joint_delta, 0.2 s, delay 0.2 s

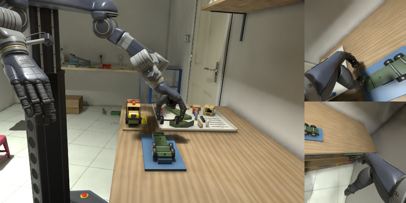R joints 80 40 -66 128 40 -98 16, 401 -288 202, 0 0 -100, 100 0 0, 96, tips 15 -12 123, 21 106 124, 4 106 125, -13 107 122, -28 104 102. L joints 33 58 -88 97 22 -103 98, 505 159 104, 0 0 -100, -74 -68 0, 66, tips 15 -6 124, 23 -86 125, 6 -86 125, -10 -43 56, -22 -41 51. Torso joints 632. Base. Camera 928 -538 387, -57 78 -27, 80 60 6

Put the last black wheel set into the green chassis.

R499501501500501499501500 L436462481470471497557485t501478498i499511499m501512498r500501500l500500501
